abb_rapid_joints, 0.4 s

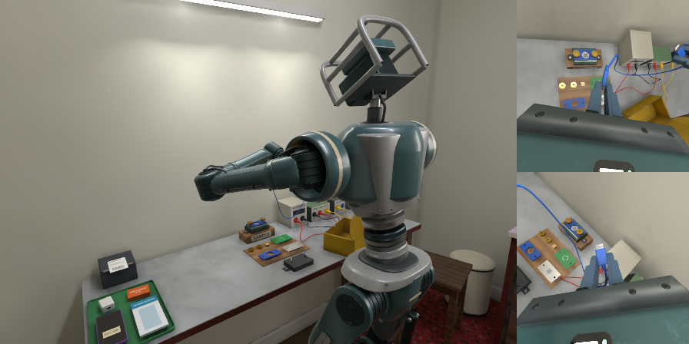R joints 74 61 -80 113 -116 46 -1, 540 -182 279, 60 41 -69, 76 -57 32, 16. L joints 74 33 -74 117 -125 78 65, 480 33 288, 49 -30 -82, -31 -94 16, 7. Torso joints 495. Base. Camera -466 721 629, 81 -54 -23, -56 -83 -4
T_ROB_R: MoveAbsJ [74.2,60.6,-79.7,112.9,-115.9,46.2,-1.4], vmax, fine, tool0;
T_ROB_R: g_MoveTo 15.7;
T_ROB_L: MoveAbsJ [73.9,33.3,-74.3,116.7,-125.3,78.4,64.8], vmax, fine, tool0;
T_ROB_L: g_MoveTo 6.7;
Set_torso [494.9];
Set_base [0.0,0.0,0.0];

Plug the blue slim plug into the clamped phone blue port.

T_ROB_R: MoveAbsJ [74.2,60.6,-79.7,113.0,-116.0,46.3,-1.3], vmax, fine, tool0;
T_ROB_R: g_MoveTo 0.3;
T_ROB_L: MoveAbsJ [73.9,33.3,-74.3,116.8,-125.3,78.4,64.8], vmax, fine, tool0;
T_ROB_L: g_MoveTo 0.2;
Set_base [-3.2,-68.7,-4.8];
